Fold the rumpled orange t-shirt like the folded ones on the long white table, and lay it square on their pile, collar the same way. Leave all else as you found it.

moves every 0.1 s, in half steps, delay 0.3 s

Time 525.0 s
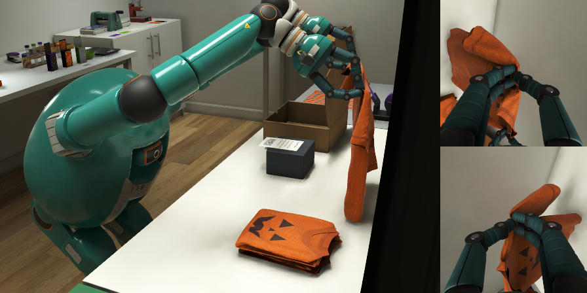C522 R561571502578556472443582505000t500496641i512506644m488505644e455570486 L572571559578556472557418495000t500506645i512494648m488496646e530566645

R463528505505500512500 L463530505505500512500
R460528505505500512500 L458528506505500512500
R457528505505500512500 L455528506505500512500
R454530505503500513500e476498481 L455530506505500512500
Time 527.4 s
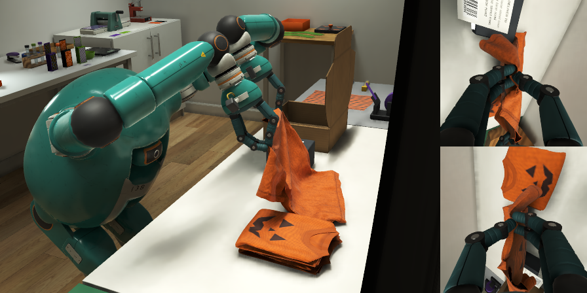C522 R517602508547587484415550515000t500496642i512506644m488505644e436574470 L528602566547586483585450485000t500506646i512495648m488496646e530565643

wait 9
R483514501502500506500 L484514503502500506500
R467526504505500512500 L468526506505500512500
R463532505503500513500 L463532505506500513500e501500492
R464532504503500513500 L464532504506500513500
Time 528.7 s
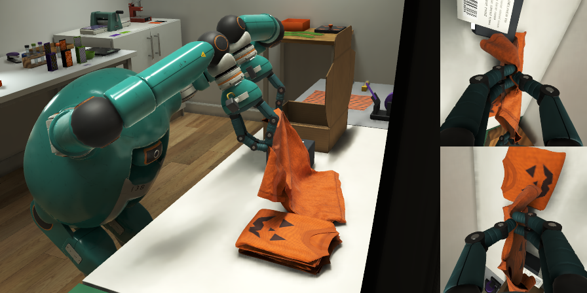C522 R516602508547587484414549515000t500496642i512506644m488505644e436575469 L528602566547587483586451485000t500506646i512495648m488496646e530566642

R465532506506500513500 L465532506505500512500
R465532506506500513500 L465532506503500513500
R467532507504500515500 L467532507504500515500
R467532507504500515500 L468532509506500513500
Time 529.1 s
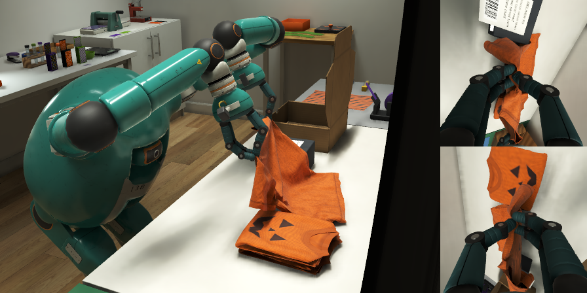C522 R508609509538591486410540517000t500496642i512506644m488505644e433577467 L519609567538591487590460483000t500506646i512495648m488496646e531566640

R468532506505500512500 L468532509506500513500
R470532507505500512500 L468532509503500513500
R470534507505500512500 L470534507503500513500
R470534507505500512500 L471534509505500512500
